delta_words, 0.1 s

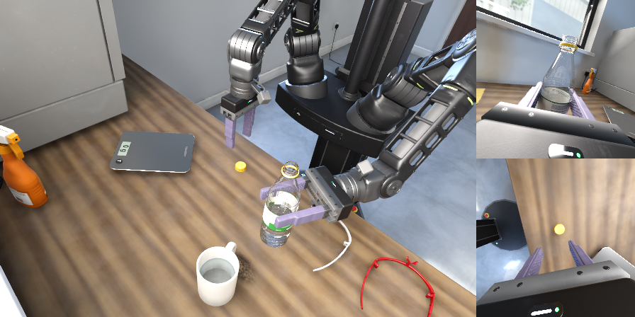R 43 571 711, 0 100 0, -65 0 -76, 62. L 105 492 404, -94 1 -35, -35 -1 94, 61. Camera 1557, 5 67 74, 100 -7 0

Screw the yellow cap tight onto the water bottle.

R right 6 down 8 near 19 ccw 9 L right 0 close 6
